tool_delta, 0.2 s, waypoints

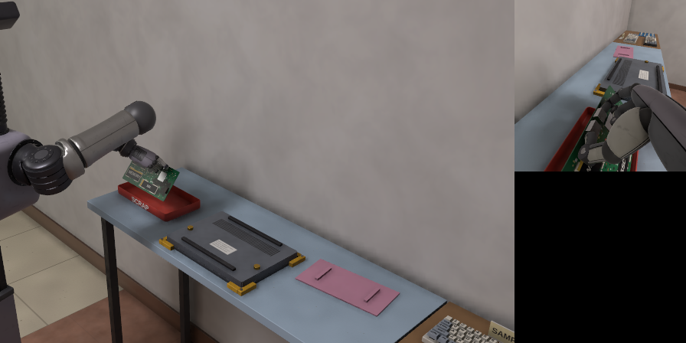R -279 860 1847, 50 71 49, 70 0 -72, 21, tips 13 16 91, 14 61 92, 5 38 53, -8 36 47. Base. Camera 991, 1 43 90, 100 -3 0

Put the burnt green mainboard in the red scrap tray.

R483503515501500501485t502513495i502487495m500500501r500501500 B500500500
